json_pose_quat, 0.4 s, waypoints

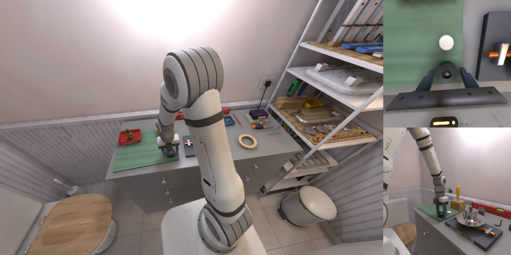R 454 124 34, 0 0 -100, -6 -100 0, 65. Base. Camera 2 127 664, 68 -20 -70, -28 -96 0
{"arm": {"position": [0.454, 0.124, 0.034], "rotation": [0.002, 0.999, -0.032, 0.000], "gripper": 0.065}, "base": [0.000, 0.000, 0.000]}

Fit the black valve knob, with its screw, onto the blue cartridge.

{"arm": {"position": [0.453, 0.124, 0.026], "rotation": [0.002, 0.999, -0.034, 0.001]}, "base": [0.001, 0.000, -0.001]}
